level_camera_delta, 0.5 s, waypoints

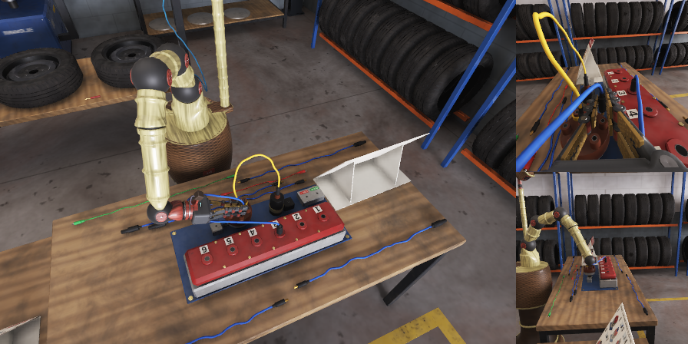R -50 887 610, 92 28 27, 28 0 -96, 14. Base. Camera 1059, 1 75 66, 100 -1 0

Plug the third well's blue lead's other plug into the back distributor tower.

R484508498499507501486 B500500500
